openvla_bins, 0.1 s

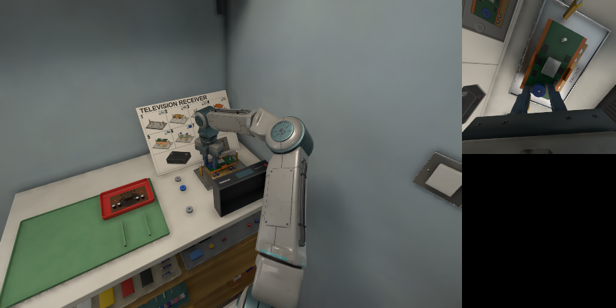R -88 43 895, 0 79 61, 88 29 -38, 34. Base. Camera 1484, 0 -79 -61

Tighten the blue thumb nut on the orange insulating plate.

128 128 128 128 93 101 80 128 128 128
